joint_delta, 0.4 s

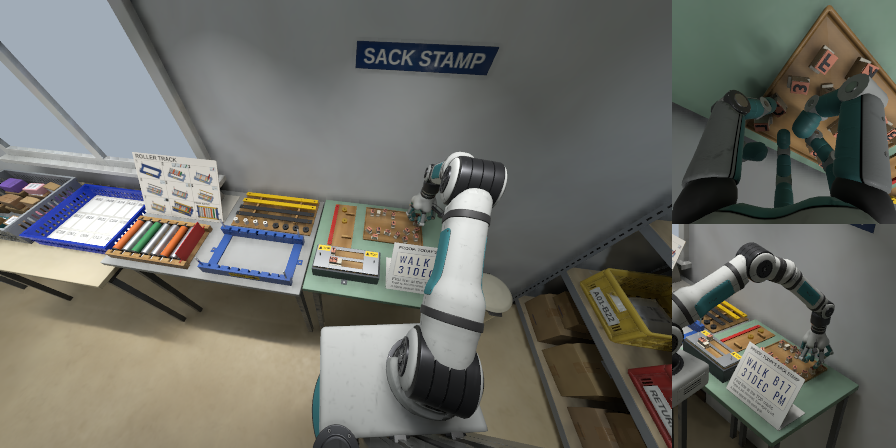R joints 19 56 75 0 50 -81, 672 -215 59, 0 0 -100, 48 88 0, 30, tips 0 -29 147, 26 -9 109, 12 16 146, -12 16 146, -26 -8 108. Torso joints 731. Base. Camera 20 182 851, 62 -2 -78, -4 -100 0

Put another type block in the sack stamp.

R501509487494504493499t500499500i500500500m500500500r500500500l500500500 B500500500
